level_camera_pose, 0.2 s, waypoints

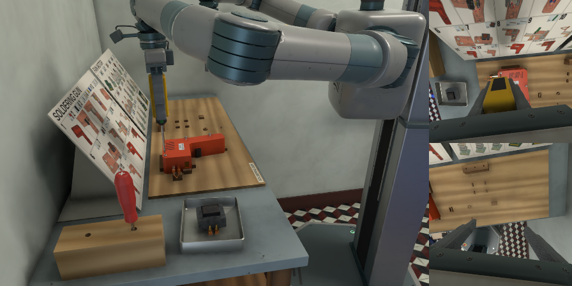R -22 256 1260, 0 100 0, 13 0 99, 128. L -151 281 797, 0 100 0, -20 0 98, 42. Base. Camera 475, -1 43 90, 100 3 0
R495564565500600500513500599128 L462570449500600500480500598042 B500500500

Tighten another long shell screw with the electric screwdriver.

L470566466500600500481500598032 B501500500
